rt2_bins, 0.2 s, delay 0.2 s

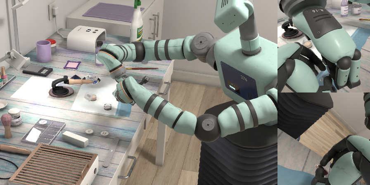R 490 -227 43, 0 0 -100, -50 86 0, 2, tips 15 27 91, 15 46 92, 5 37 57. L 505 -224 50, -57 -23 -79, -37 93 0, 6, tips 15 -26 91, 15 -53 92, 6 -36 62. Camera 1250 1061 855, -47 -76 -46, -86 51 4

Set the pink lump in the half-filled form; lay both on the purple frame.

0 128 126 129 128 129 125 255 128 128 128 128 128 128 128 128 128 132 143 138 124 110 143 236 128 128 128 128 128 128 128 128 128
